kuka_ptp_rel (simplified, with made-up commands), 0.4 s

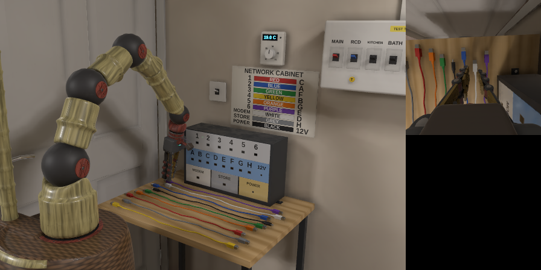R joints -4 27 28 81 17 43 -94, 665 99 60, 2 20 -98, 100 -8 0, 22. Torso joints 173. Camera -710 -880 678, 83 49 -25, 51 -86 1

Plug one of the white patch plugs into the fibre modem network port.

PTP_REL {A1 0.23, A2 2.55, A3 0.66, A4 -1.53, A5 0.61, A6 -1.12, A7 -1.71}
